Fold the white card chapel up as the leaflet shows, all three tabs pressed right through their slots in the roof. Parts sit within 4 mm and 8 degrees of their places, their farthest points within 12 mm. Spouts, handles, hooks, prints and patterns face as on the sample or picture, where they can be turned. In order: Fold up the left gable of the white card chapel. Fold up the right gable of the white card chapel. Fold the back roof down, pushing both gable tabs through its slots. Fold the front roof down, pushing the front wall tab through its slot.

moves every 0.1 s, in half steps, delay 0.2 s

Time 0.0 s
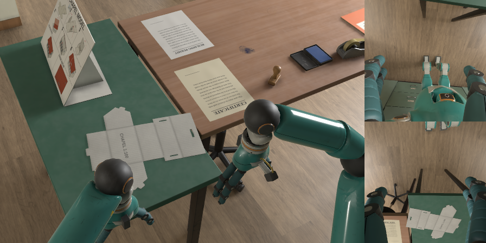C548 R546713397501600500416501446126t500425646i512574647m488574647e611690402 L473725368500600501584500554126t500575645i512426647m488426647e443695305

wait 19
R500496500 L500496500
R499486498e503484497 L502484499e494506513
R501470497e506468492 L501468497e490502520
R501456497e505456490 L499458498e493490519
R502448499503500501500e501454489 L499450498501500502500e499478515
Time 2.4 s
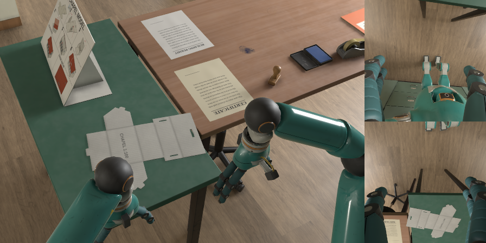C548 R546710397501600500416501446126t500425646i512574647m488574647e610689401 L474722367500600501584500554126t500575645i512426647m488426647e443695306

R502444499e499452490 L502444499e505468509
R502452499e499456492 L502450499e507460502
R500458500e500458494 L502456499e505458496
R499454498e500456494 L500456500502500499500e504456494
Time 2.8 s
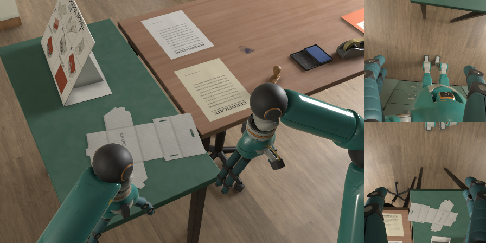C548 R547698396500600502416501446126t500425646i512574647m488574647e611677399 L474709367499600501584500554126t500575645i512426647m488426647e443688309

R499454498e499454492 L500454500e506456494
R501456497e502458493 L499456498e507456496
R502460499e503460495 L500460500e507458496
R500460500e502458493 L500460500e507458496
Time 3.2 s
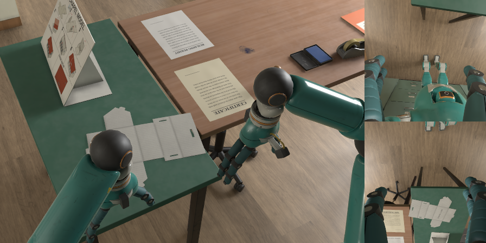C548 R547689396500600501416501446126t500425646i512574647m488574647e611670397 L474701367500600502584499554126t500575645i512426647m488426647e444681309

R501460502e500458494 L500460500e509458495
R501462502e500460494 L500462500e509460495
R499468503e501462496 L499468503e509464495
R497482505e504466494 L497482505498500501500e506468494
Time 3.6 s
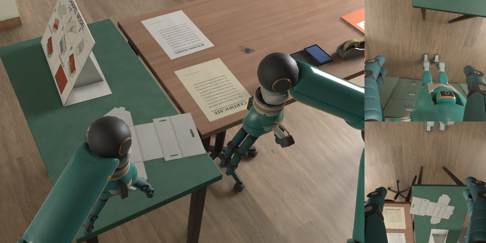C548 R547680396500600502416501446126t500425646i512574647m488574647e611661396 L474692367500600502584499554126t500575645i512426647m488426647e446672308

R496496506497500499500e502482499 L497498505497500499500
R496506506 L497508503
hold
L500496500
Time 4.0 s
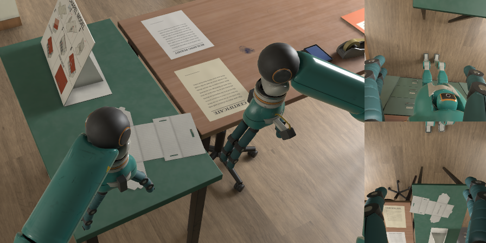C548 R546678397501600500416501446126t500425646i512574647m488574647e612654395 L473689367500600501584500554126t500575645i512426647m488426647e447665306

hold
hold
B504499501
B512497504
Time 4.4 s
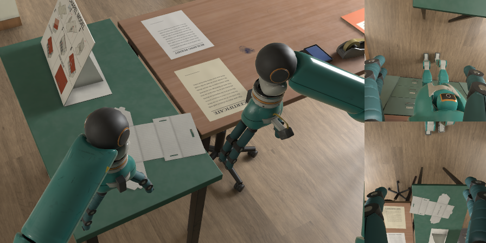C548 R546678397501600500416501446126t500425646i512574647m488574647e611655396 L473690368500600501584500554126t500575645i512426647m488426647e447666307

B523495508
R498502507 B533493511
B543491514
B551490517
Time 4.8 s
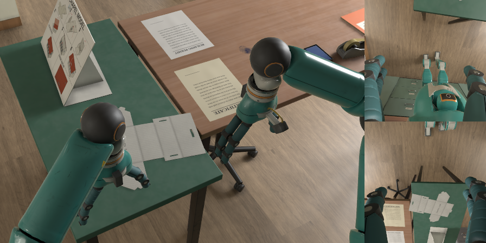C548 R542677402501600501417501445126t500425646i512574647m488574647e608655401 L470689372500600501583500556126t500575645i512426647m488426647e445666310

B557489519
B561487521
B565486522
B567486522
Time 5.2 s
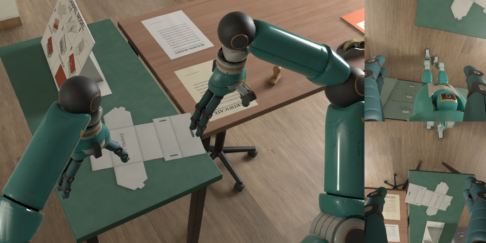C548 R526677426501600500420501440126t500425646i512574647m488574647e591655429 L455689391500600501580500561126t500575645i512426647m488426647e434666328

B567487522
B565487522
B561488521
B557488519
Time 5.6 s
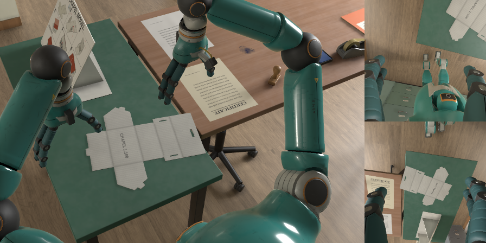C548 R508678448501600500424501435126t500425646i512574647m488574647e575655451 L440689409500600501576500565126t500575645i512426647m488426647e424666342

B550490517
B542491514
B532493511
B523495508
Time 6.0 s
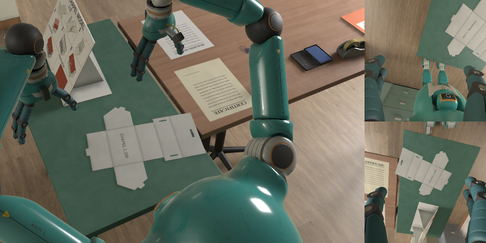C548 R490678467501600500428501431126t500425646i512574647m488574647e557655475 L425690424500600501572500569126t500575645i512426647m488426647e412666357

B513497504
hold
hold
hold
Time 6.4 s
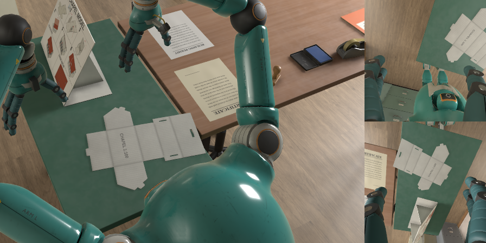C548 R484678474501600500429501430126t500425646i512574647m488574647e548655485 L419690430500600501571500571126t500575645i512426647m488426647e406666364

hold
hold
R493516511500494500500t500503500i500497500m500497500 L504514511499494496500t500497500i500503500m500503500e503496503
R487532519500488500500t500512500i500489500m500489500 L511530520498488494500t500495500i500505500m500505500e506494504
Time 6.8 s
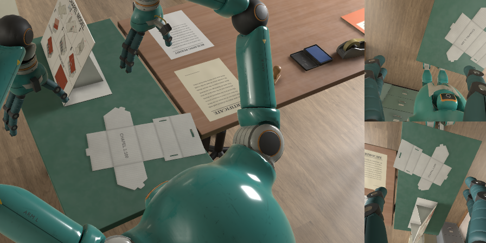C548 R484677473501600500429501430126t500425646i512574647m488574647e548655485 L419689429500600501571500571126t500575645i512426647m488426647e406666364

R478556530498480501500i500488500m500488500 L517550532494480489500t500495500i500505500m500505500e509494514
R471574541498472501500t500510499i500489499m500489499 L521568546493472485500t500497500i500502500m500502500e506506525
R466588551498468501500t500507499i500490499m500490499 L524582555495464483500t500494502i500505501m500505501
R463596554498466501500t500506500i500489500m500489500 L525590559494462481500t500499500i500502500m500502500
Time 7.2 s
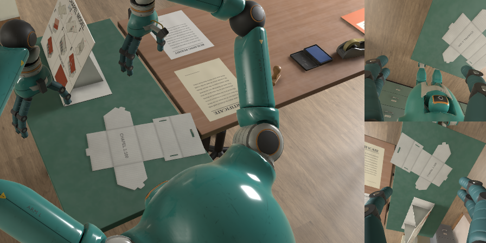C548 R481686478500600500437500422109t500436646i512562647m488562647e548658487 L422697434506600498562498578121t500570646i512431647m488431647e407665365

R462596552499464503500t500506500i500488500m500488500 L527588559493460479500t500495501i500505501m500505501
R464594551499464503500t500506500i500487497m500487497e484544522 L529590558491460480500t500501499i500499499m500499499
R464594551498464501500t500508500i500488493m500488493e479546519 L529590558491460480500
R465594553498464501500t500508500i500489489m500489489e474544517 L527590559493460479500
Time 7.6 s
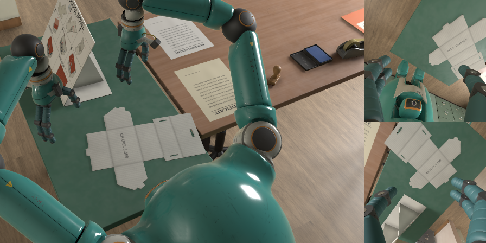C548 R473706489500600498459498409088t500444646i512549646m488549646e544668494 L428716447521598497537495593114t500566647i512435647m488435647e407672375

R462594552499464503500t500509498i500495493m500495493 L525590557493460479500
R462594552499464503500t500509495i500496494m500496494 L527588557494460481500
R464596551498464501500t500509491i500498496m500498496 L528590556494462481500
R465594553498464501500t500505494 L528590556494462481500
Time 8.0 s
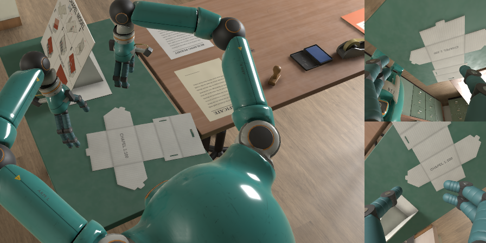C548 R465726500501600496485496401065t500454645i512536637m488536637e539678497 L434735459536593499508498600118t500568646i512433646m488433646e407683384

R464594551499464503500t500505494 L524588549495468483500
R465594549499466503500t500504495e455550498 L519586540496474487500
R472592543500470500500t500503500i500498500m500498500e460548494 L512584525498482492500
R477588533501476502500t500499501i500500501m500500501e463546495 L506578513499490496500
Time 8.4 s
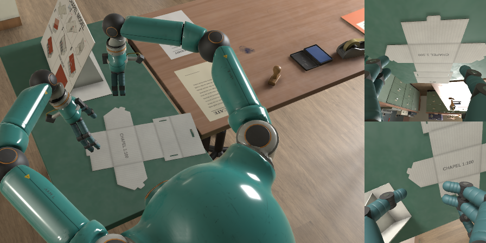C548 R457747511501600493511493401054t500463636i512534633m488534633e530690499 L440755471548588505482503598118t500568646i512433646m488433646e409697392

R486588521501486502500t500500499i500499500m500499500 L501564504
R491580511501492502500t500501496i500501500m500501500 L501546502
R497566503t500501497 L502526499
R500548500 L500508500
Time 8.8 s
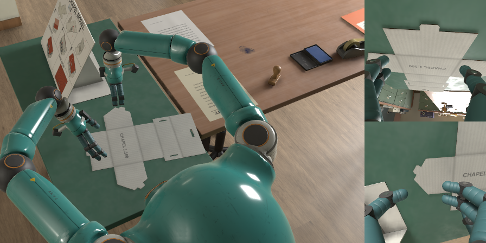C548 R453766517502600493526493404052t500464634i512533633m488533633e522701498 L441770474550586508476505597118t500568646i512433646m488433646e411707395

R500526500
hold
hold
hold
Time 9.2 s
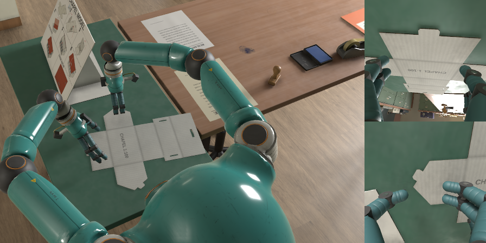C548 R452775518502600493527493404052t500465632i512534633m488534633e521707498 L441772474550586508476505597118t500568646i512433646m488433646e411709396

hold
hold
R502498499
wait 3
R496516495 L496512501
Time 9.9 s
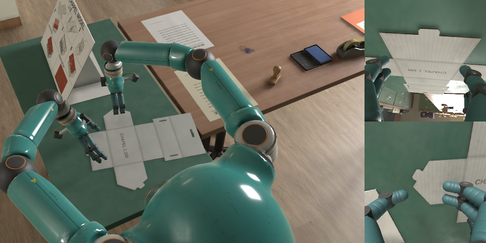C548 R453775517502600493527493404052t500465632i512534633m488534633e522707498 L441772474550586508476505597118t500568646i512433646m488433646e411709396

R493532492499500498500 L492524501502498499500
R495538491 L490530501
R496532495 L492528501
R499518498 L498524501
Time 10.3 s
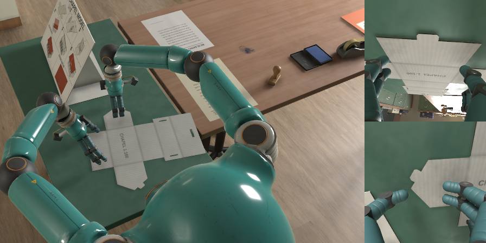C548 R452779516502600493527492404052t500465632i512534633m488534633e521709498 L440775474550586509475505597118t500568646i512433646m488433646e411710396

R500506500 L500520500
L500516500
hold
L501516497t500501500i500501501
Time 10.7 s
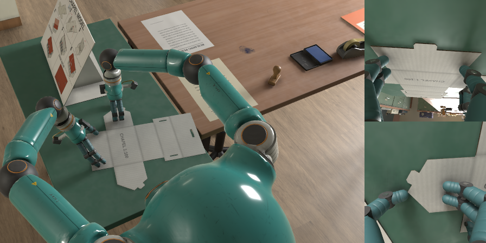C548 R451782516502600493527493404052t500465632i512534633m488534633e520711497 L439778474550586510475503597117t500567646i512432646m488433646e411713395

hold
Lt500502499
Rt500499501
R499504503
Lt500502500i500501501
R500504500
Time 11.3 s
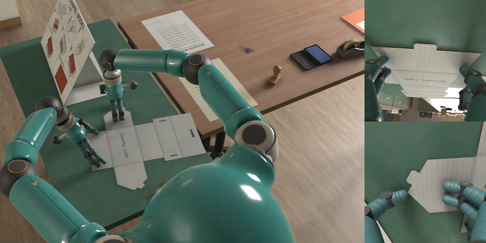C548 R451782516502600493527493404051t500465632i512534633m488534633e520711497 L439778474550586509475504597118t500568645i512433646m488433646e411713396

R500504500
Rt500498501
hold
Rt500498502
R499504498
R499502496
R498504494 Lt500502500
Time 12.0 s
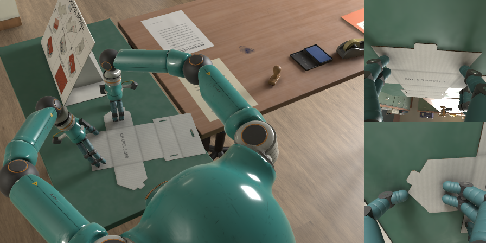C548 R451782516502600493527493404052t500465631i512534633m488534633e520711497 L439778474550586509475504597118t500568645i512433647m488433646e411713396

R498504494
Li500501500
R499502496
R499498498492500501500t500500501
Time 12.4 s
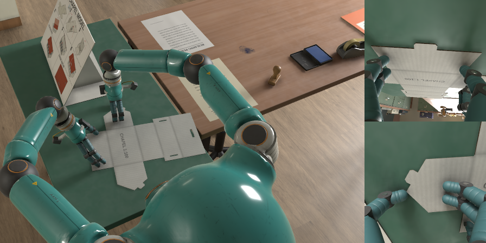C548 R451782515502600494527493404053t500464632i512534633m488534633e520711497 L439778474550586509475504597118t500568646i512433647m488433646e411713396

R500492500485500500500
R503486501480500504500t500501500
R502478499478500511500t500502499e513496506
R504472499480498515500 Lt500503499
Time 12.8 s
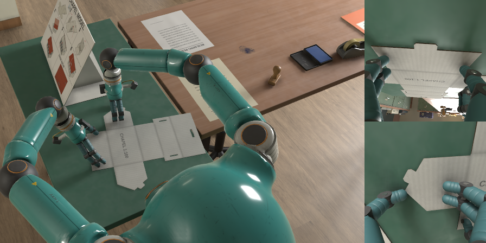C548 R451781515502599489527489404054t500463634i512534633m488534633e520711497 L439778474550586510475503597118t500568646i512433646m488433646e411713395

R505466496480498515500t500504498
R505464490479498513500
R506460486479498507500t500506498
R508456479479496500500
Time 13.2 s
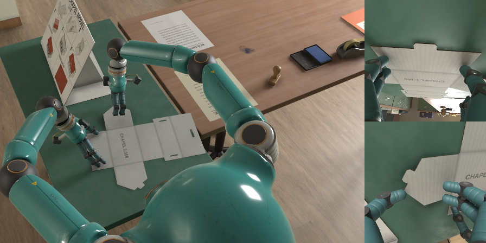C548 R452775514493596474529477407055t500461633i512534633m488534633e524711499 L439778474550586510475503597118t500568646i512433646m488433646e411713396

R507456470480496496500t500508498
R509458462480496492500
R509464455482496485500t500509499
R509474449485496480500 Li500502501
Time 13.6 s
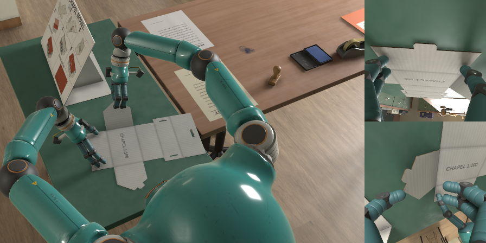C548 R453765511490592461532466412056t500461632i512534633m488534633e525709500 L439778474550586509475504597118t500568645i512432646m488433646e411713396

R510482446487496479500t500505502e485488492
R511490444491498478500t500501503e488488495
R510496446495500478500t500497505
R509502449498500482500t500496503 Lt500501500
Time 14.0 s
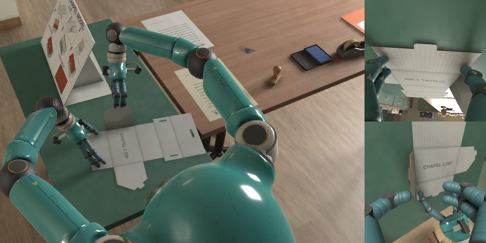C548 R456756501501588452529454416045t500472628i512534633m488534633e523705498 L439778474550586509476504597119t500569645i512433646m488433646e411713396

R509506457502500487500t500496502
R506508473t500496501
Rt500497500
Rt500497499 Lt500501500
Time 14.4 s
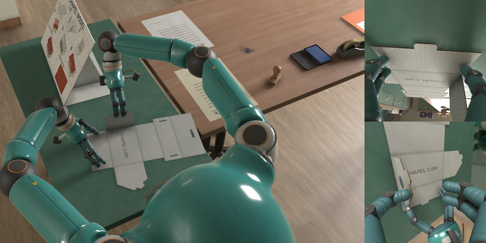C548 R458757490513587452523450417049t500468633i512534633m488534633e522704498 L439778474550586509476504597119t500569645i512433646m488433646e411713396

hold
hold
Lt500501500i500502501
R497504503
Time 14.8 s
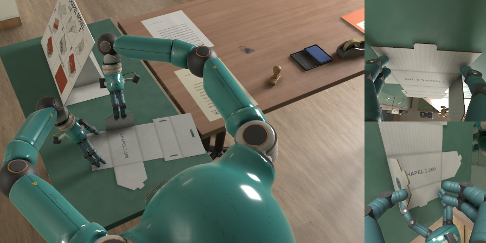C548 R459757489513587452523450416053t500464633i512534633m488534633e523704498 L439778474550586509476504597119t500569646i512433646m488433646e411713396

R497506503t500501500
hold
Rt500501499
Lt500501500
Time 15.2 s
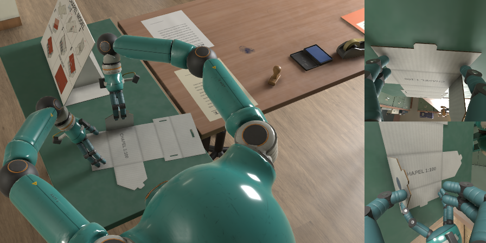C548 R458757489513587452523450416053t500464633i512534633m488534633e522705498 L439778474550586509476504597119t500569646i512433647m488433646e411713396

Lt500500499
R501506491t500501500
R507516475504500501500
R511528461511500503500 Lt500500501
R512538458514500504500e529496512 Lt500500501
